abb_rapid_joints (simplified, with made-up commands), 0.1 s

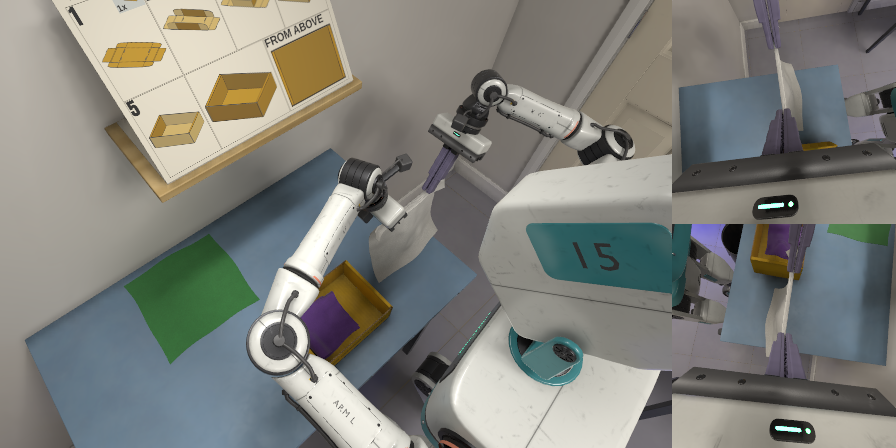R joints 96 72 -77 103 -63 93 -49, 423 -284 196, 3 42 -91, 100 -8 0, 2. L joints 104 6 -87 80 -68 73 -21, 436 -137 197, -4 -42 -91, -100 9 1, 2. Torso joints 290. Base. Camera 184 331 969, 36 -41 -84, -73 -68 2
T_ROB_R: MoveAbsJ [96.5,71.5,-76.5,102.7,-63.5,92.9,-49.2], v10, fine, tool0;
T_ROB_R: g_MoveTo 1.9;
T_ROB_L: MoveAbsJ [104.0,6.1,-86.9,79.9,-68.0,73.5,-20.7], v10, fine, tool0;
T_ROB_L: g_MoveTo 1.9;
Set_torso [290.4];
Set_base [0.0,0.0,0.0];

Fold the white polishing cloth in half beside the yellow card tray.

T_ROB_R: MoveAbsJ [96.4,69.3,-77.9,99.3,-64.5,92.1,-50.9], v150, fine, tool0;
T_ROB_R: g_MoveTo 0.0;
T_ROB_L: MoveAbsJ [103.0,4.8,-87.3,75.8,-68.3,73.8,-23.6], v200, fine, tool0;
T_ROB_L: g_MoveTo 0.0;
Set_torso [289.3];
